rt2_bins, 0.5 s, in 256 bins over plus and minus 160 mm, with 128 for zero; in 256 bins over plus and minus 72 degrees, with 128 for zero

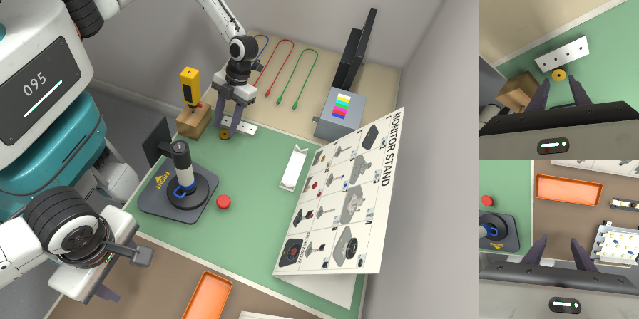R 380 -200 178, 0 0 -100, -8 -100 0, 62. L 379 319 40, -10 -28 -95, 95 -33 0, 49. Base. Camera 607 -271 770, -16 55 -82, 94 33 4

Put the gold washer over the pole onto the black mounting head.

0 128 128 128 128 128 128 132 129 127 122 128 128 128 156 128 128 128
